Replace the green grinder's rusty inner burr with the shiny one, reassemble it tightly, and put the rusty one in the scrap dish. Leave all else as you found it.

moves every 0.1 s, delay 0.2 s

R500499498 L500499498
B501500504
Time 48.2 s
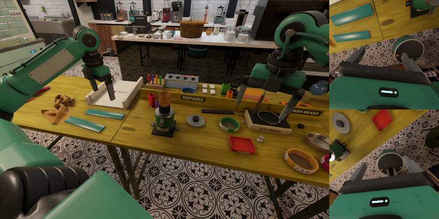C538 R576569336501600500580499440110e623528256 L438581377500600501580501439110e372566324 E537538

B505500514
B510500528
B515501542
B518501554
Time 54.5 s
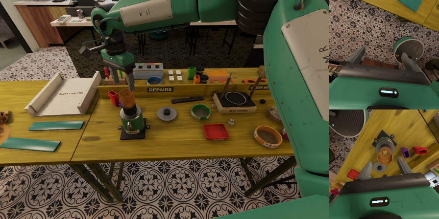C544 R463579364500600499420501560075e548507326 L348578285499600500599501517110e342564200 E490544

R501505499500528500500
R501503499
hold
hold
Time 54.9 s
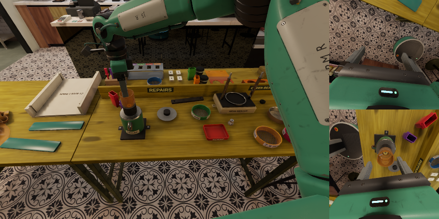C544 R463583364500600500475500597075e544503323 L348579285499600500599501517110e342564200 E490544

hold
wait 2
R502498498
hold
R502498498
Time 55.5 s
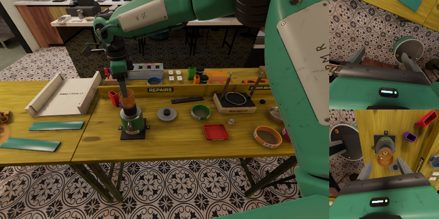C544 R463584364500600500476500597075e544503323 L348579285499600500599501517110e342564200 E490544

hold
hold
hold
R501510501500506500500
R501522503500511499500
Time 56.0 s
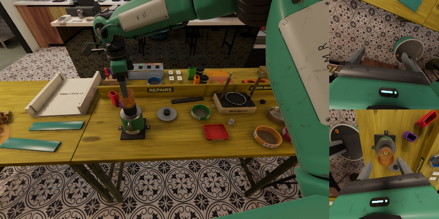C544 R463583364500600500476500597075e545503323 L348579285499600500599501517110e342564200 E490544

R501530502500515499500
R501532500501518500500
R501533498501519500500
R501532498500518500500
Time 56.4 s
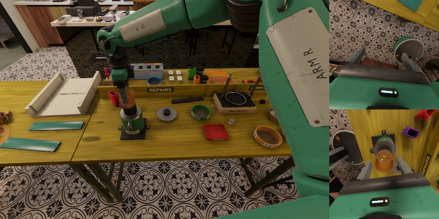C544 R463593365500600500493500600075e542505324 L348579285499600500599501517110e342564200 E490544

R502526499500514500500
R502520499500510500500
R501510499
R501502499500502500500
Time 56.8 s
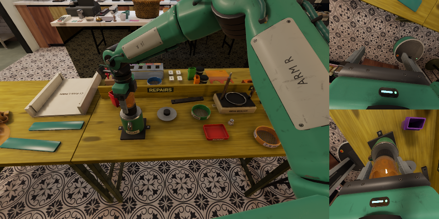C544 R464606365500600500517500599075e538509326 L348579285499600500599501517110e342564200 E490544

hold
R501498499500500500476
hold
hold
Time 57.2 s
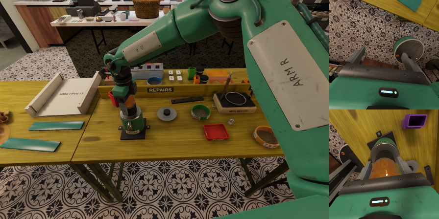C544 R463608365500600500520500598074e537510326 L348578285499600500599501517110e342564200 E490544

R501499497
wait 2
R501499497500477501500
R501499497500454502500
R501498497500444502500
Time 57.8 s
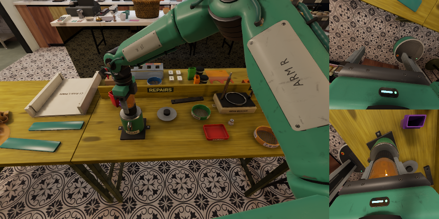C544 R463608365501600500520500598057e537510326 L348579285499600500599501517110e342564200 E490544

R501498498500443502500
R501498498500443502500
R500498498499443503500
R500498498499443503500
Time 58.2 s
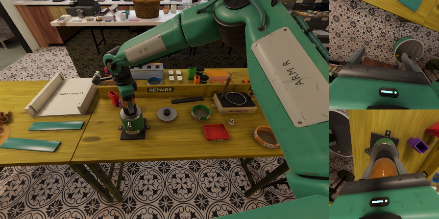C544 R464608365501600501449500586057e542515330 L349578284499600500599501517110e342564200 E490544

R500497498499443503500
R500497498499443503500e508516508
R500497498498444503500
R500497498498444502500
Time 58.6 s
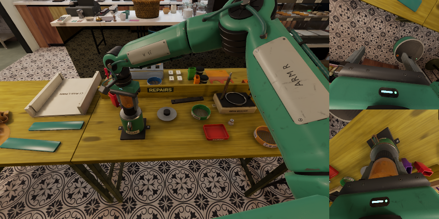C544 R464608365502600501405501530057e546522334 L349578285499600500599501517110e342564200 E490544

R500497498498444502500
R500497498498444502500
R500497498498444502500e505514505
R500497499498444502500
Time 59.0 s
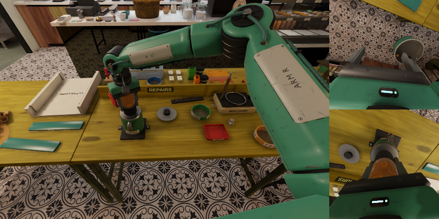C544 R463608365502600502419502441057e549527336 L348578285499600500599501517110e342564200 E490544

R500496499498444502500
R501496499498444502500
R500496499498444501500e503512503
R500496499498444501500e501512503
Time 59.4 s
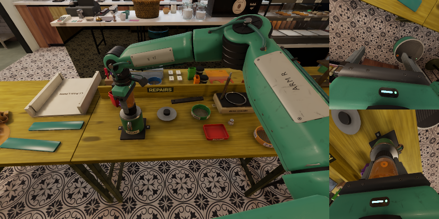C544 R463608365501600502489502401057e551532338 L348578285499600500599501517110e342564200 E490544

R500496499498444501500e500512503
R501496499498445501500e500511503
R501496499498445501500e501510502
R501496499498444500500
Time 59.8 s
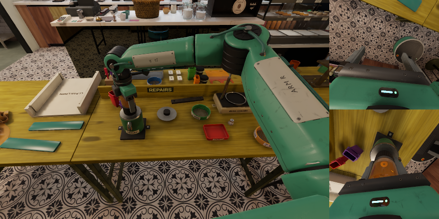C544 R463608364500600502566501425057e553537339 L348578285499600500599501517110e342564200 E490544

R501496499499444500500
R501496499500444500500
R501496499500444500500
R501496499500444501500
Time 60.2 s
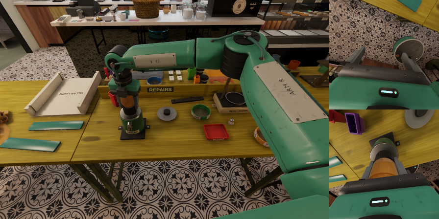C544 R463608364500600501600500498057e554540340 L348578285499600500599501517110e342564200 E490544

R501496500500448501500e497505501
R501496500500467501500e498501500
R501496500500488501500
R501496500500498501500
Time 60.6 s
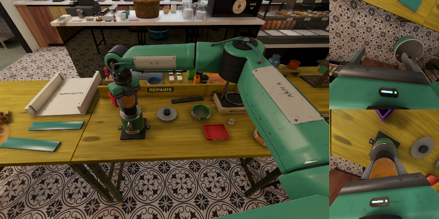C544 R464608364501600500577499564057e554544341 L348578285499600500599500517110e342564200 E490544

hold
R501499499500500500500
hold
hold
hold
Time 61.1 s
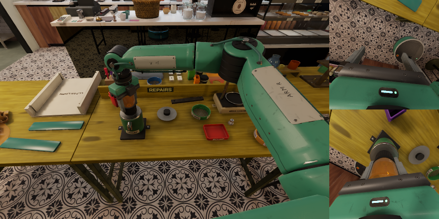C544 R463608364501600500562499578057e554544341 L348578285499600500599501517110e342564200 E490544

R501499499500500500500
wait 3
R501499499500504500512
R501497499500523501500
R501496499500542500500
R501497499499551500500
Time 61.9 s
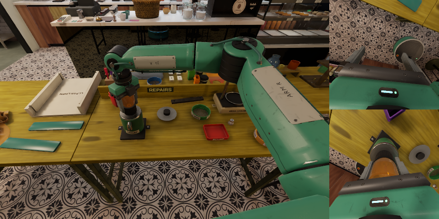C544 R463608364501600500567500574069e554544341 L348578285499600500599501517110e342564200 E490544

R501498499499553500500
R501499500500554499500e496492498
R501499499500554499500
R501499499500554499500
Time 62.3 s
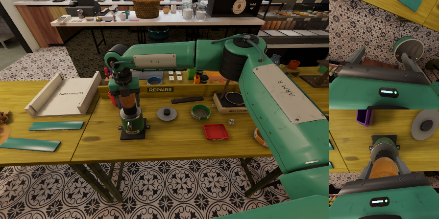C544 R463607364500600500600500509069e554542341 L348578285499600500599501517110e342564200 E490544

R501499499500554500500
R501499499500553500500e497493498
R502499499500553500500
R502499499499554500500
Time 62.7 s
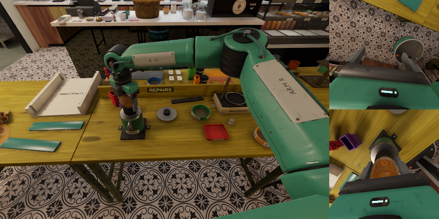C544 R463607364500600500576500434069e553539340 L348578285499600500599501517110e342564200 E490544

R501499499499554499500e494491497
R501499499500553499500
R501499499500553499500
R501499498500554499500
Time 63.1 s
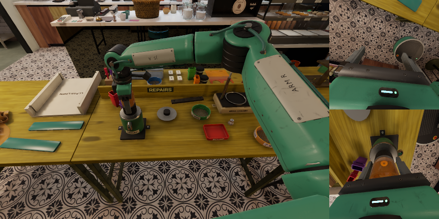C544 R463607364500600499516499401069e552534339 L348578285499600500599501517110e342564200 E490544

R501499499500554499500e493490496
R501499499500553500500
R501499499500553500500
R501500499500554499500
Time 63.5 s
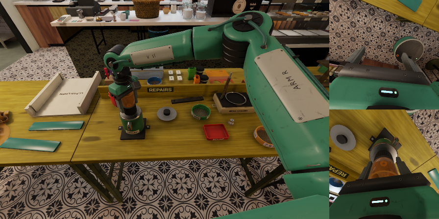C544 R463607365500600500433500426069e550530337 L348578285499600500599501517110e342564200 E490544

R502499499500554499500e491487494
R501499499500553499500
R501499498500553499500
R501499499500554499500
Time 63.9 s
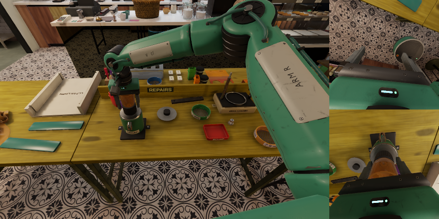C544 R463607365500600500400500496069e548525335 L348578285499600500599501517110e342564200 E490544

R502499499500554499500
R501499499499553499500e488488492
R501499499499553499500
R501499499500554499500
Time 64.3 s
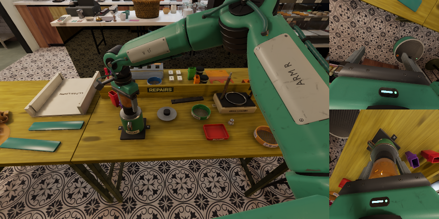C544 R463607364500600500427500568069e545519333 L348578285499600500599501517110e342564200 E490544

R501500498500546499482
R502499499500509500500
R501499499500468501500
R502499498500447501500
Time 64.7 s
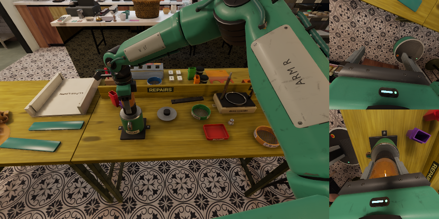C544 R463607365500600500486500599058e541513329 L348578285499600500599501517110e342564200 E490544

R501498498500443502500
R501498499500443502500
R501498499500443502500
R501497499500444502500e507514507
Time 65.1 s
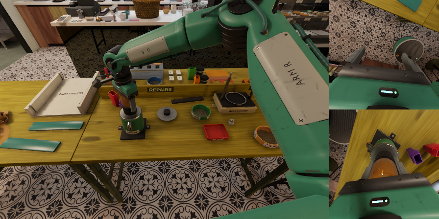C544 R463607364501600500423501564057e545518332 L349578285499600500599501517110e342564200 E490544

R500497499500444502500
R500496499500444503500
R500496499499444503500
R500495500499444502500
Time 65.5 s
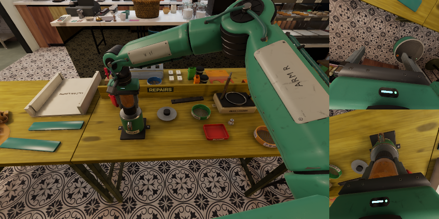C544 R464607364502600500400502496057e547524335 L348578285499600500599501517110e342564200 E490544

R500495500500444503500e504512505
R500495500500444503500e504510504
R499494499500444502500
R499494499500444502500
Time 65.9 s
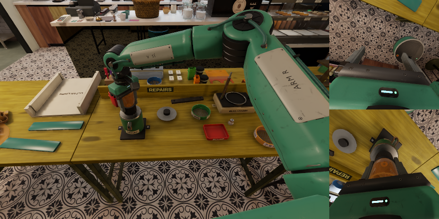C544 R464607364501600500444501417057e550529337 L348578285499600500599501517110e342564200 E490544

R499493499500444502500
R499493499500444502500
R499493499500444502500e501508502
R499493499500444502500e500508502
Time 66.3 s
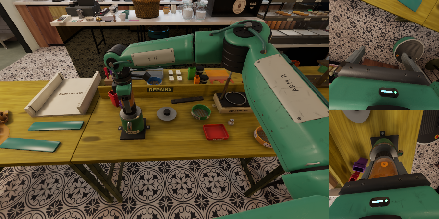C544 R464607364501600500523500403057e552534338 L348578284499600500599501517110e342564200 E490544

R499493499500444502500e500508502
R500493498500443502500
R500493498500443502500
R500493498500444501500
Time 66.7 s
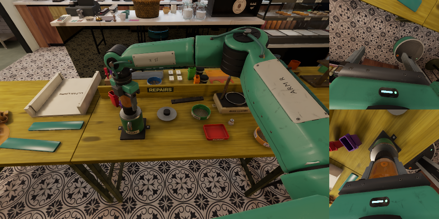C544 R464607364501600500582499442057e553538339 L348578284499600500599501517110e342564200 E490544

R500493498500444502500
R500493498500444502500
R501493498500444502500e499504501
R501493499500444502500e499501500
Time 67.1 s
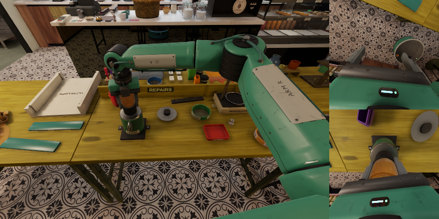C544 R464607364501600500595499532057e554542340 L349578284499600500599500517110e342564200 E490544

R501493499500448502500e500502500
R501493499500467501500e499504500
hold
R502493499500498501500
